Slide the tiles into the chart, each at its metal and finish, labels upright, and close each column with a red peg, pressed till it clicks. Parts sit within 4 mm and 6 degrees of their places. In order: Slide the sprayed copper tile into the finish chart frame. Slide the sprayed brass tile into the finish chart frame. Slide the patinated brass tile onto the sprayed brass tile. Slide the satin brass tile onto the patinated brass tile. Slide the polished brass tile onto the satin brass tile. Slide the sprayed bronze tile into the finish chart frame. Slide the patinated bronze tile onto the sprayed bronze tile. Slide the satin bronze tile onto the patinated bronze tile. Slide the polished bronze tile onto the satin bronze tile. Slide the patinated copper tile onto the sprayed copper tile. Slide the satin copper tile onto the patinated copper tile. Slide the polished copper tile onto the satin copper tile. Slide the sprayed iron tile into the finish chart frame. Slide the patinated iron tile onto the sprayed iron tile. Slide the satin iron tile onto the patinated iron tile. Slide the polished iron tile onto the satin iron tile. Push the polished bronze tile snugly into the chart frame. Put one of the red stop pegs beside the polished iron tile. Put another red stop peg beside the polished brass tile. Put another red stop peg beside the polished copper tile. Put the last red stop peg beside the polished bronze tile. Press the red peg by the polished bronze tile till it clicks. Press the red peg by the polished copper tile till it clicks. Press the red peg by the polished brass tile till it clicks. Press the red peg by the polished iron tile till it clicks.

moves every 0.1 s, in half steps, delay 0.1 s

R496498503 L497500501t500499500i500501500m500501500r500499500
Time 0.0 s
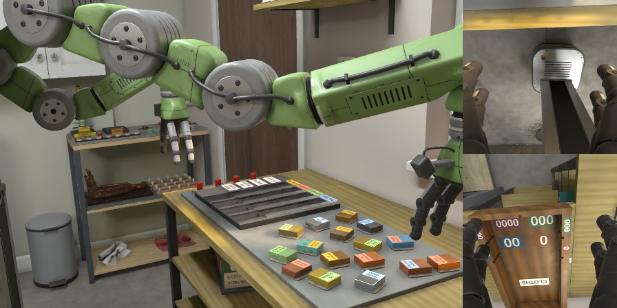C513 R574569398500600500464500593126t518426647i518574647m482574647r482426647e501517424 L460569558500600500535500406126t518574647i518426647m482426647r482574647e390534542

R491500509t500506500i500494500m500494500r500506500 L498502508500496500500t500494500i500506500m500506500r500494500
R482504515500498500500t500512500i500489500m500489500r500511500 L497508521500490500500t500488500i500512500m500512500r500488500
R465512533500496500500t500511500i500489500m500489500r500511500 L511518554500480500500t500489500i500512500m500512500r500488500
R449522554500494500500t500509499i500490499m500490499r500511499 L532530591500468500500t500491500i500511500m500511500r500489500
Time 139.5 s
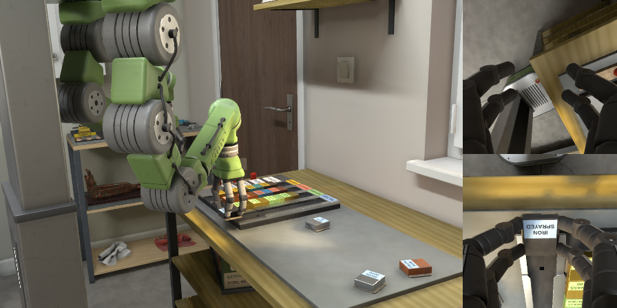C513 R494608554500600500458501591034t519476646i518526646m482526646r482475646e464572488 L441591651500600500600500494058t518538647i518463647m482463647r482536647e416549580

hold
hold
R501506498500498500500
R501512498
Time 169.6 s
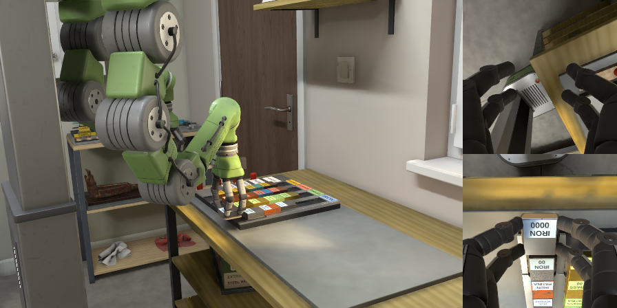C513 R493608554500600499458501591034t519475646i518526646m482525646r482474646e463567487 L441591651500600500600500494058t518538647i518463647m482463647r482536647e416549580

hold
hold
R502504501502498501500
R503510502500496500500
R505514503
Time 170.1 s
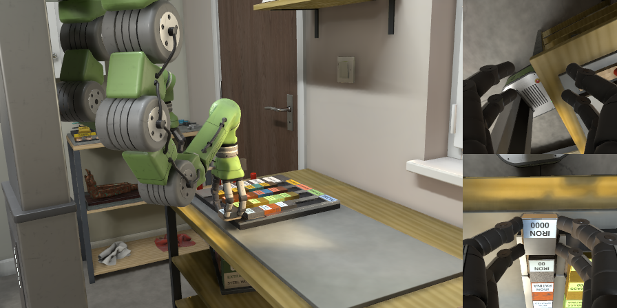C513 R493609554500600500457500590034t519475646i518526646m482525646r482474646e463568487 L441591650500600500600500494058t518538647i518463647m482463647r482536647e416549581

R507514504
R518510505
R530502512
R538500514
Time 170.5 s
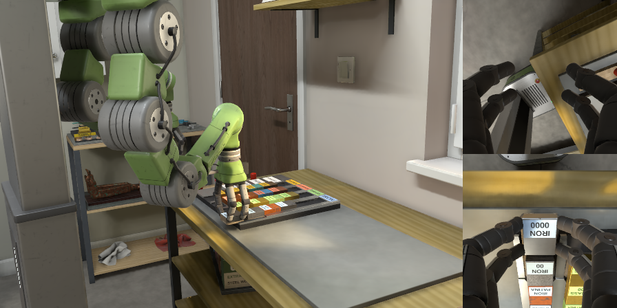C513 R496611556500600499456501590034t519475646i518526646m482525646r482474646e464569488 L441591650500600500600500494058t518538647i518463647m482463647r482536647e416549581

R541498516
R541498516
R539498517
R528498511
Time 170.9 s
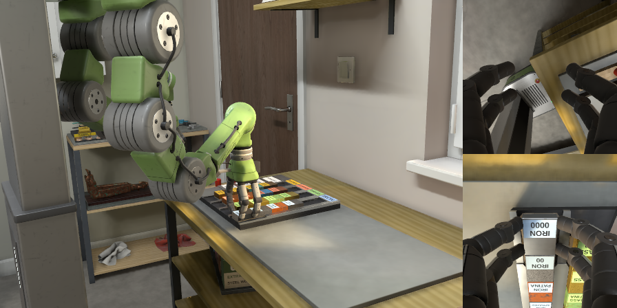C513 R504611559500600499456501590034t519475646i518526646m482525646r482474646e468568494 L441591651500600500600500494058t518538647i518463647m482463647r482536647e416549581

R518498505
R508498502
hold
hold
